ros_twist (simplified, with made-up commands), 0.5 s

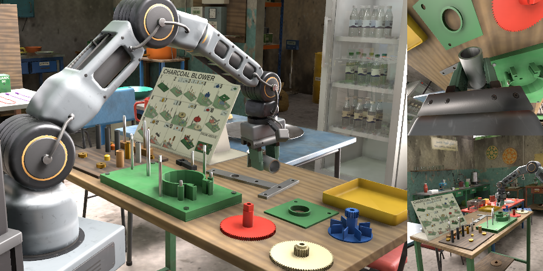R 546 -270 122, 9 -7 -99, -79 60 -12, 34. Base. Camera -586 -594 474, 89 38 -24, 40 -92 1

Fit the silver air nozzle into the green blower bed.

twist: {linear: {x: -0.001, y: -0.001, z: 0.000}, angular: {x: 0.00, y: 0.00, z: 0.00}}
gripper: {position: 0.000}
cmd_vel: {linear: {x: -0.194, y: -0.019}, angular: {z: 0.409}}
